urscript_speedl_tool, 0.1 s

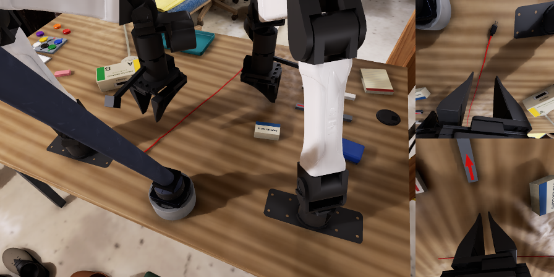R 158 548 575, -1 100 -9, -38 -8 -92, 15. L -168 465 451, -2 100 -1, -79 -1 61, 45. Camera 570, -5 78 62, 100 6 0

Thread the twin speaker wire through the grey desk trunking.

speedl(in_tool([-0.074, -0.101, -0.091, 0.10, -0.07, -0.73]), a=5) # right
rq_move(160) # right
speedl(in_tool([0.000, 0.000, 0.000, 0.00, 0.00, 0.00]), a=5) # left
rq_move(102) # left
